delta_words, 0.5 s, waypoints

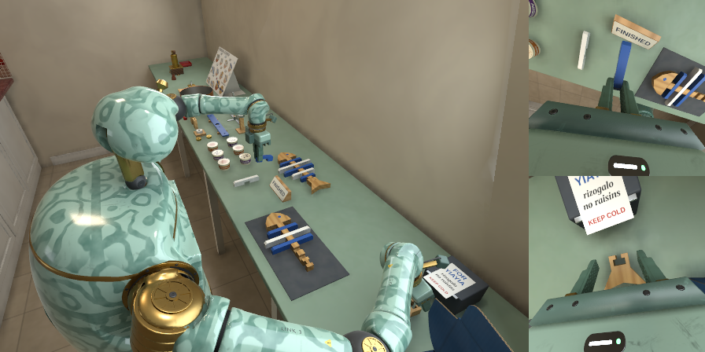R 387 759 506, 44 88 16, 31 1 -95, 68. L -43 635 1040, -1 100 1, 54 1 -84, 13. Base. Camera 829, -2 57 82, 100 3 0

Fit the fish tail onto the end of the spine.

R right 1 down 48 near 1 tipaway 0 L right 0 close 13 B500500500
